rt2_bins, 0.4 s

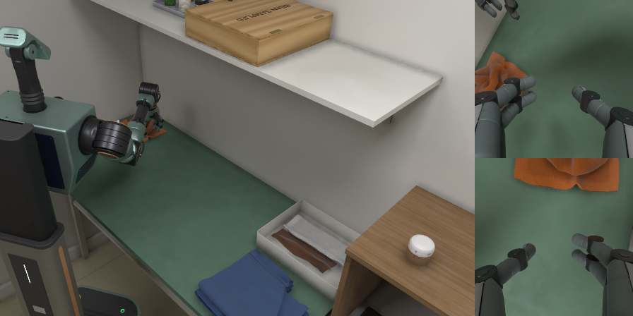R 642 -87 128, 19 12 -97, 89 -43 12, 46, tips 0 -32 145, 12 31 147, -12 31 146. L 505 95 137, 35 -55 -76, -91 0 -41, 46, tips 0 32 145, 12 -31 147, -12 -31 147. Base. Camera -968 -879 1243, 79 19 -58, 26 -96 4

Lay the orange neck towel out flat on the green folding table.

0 128 128 128 128 128 128 163 128 128 128 128 128 128 128 128 128 128 128 128 128 128 128 162 128 128 128 128 128 128 128 128 128 139 182 141
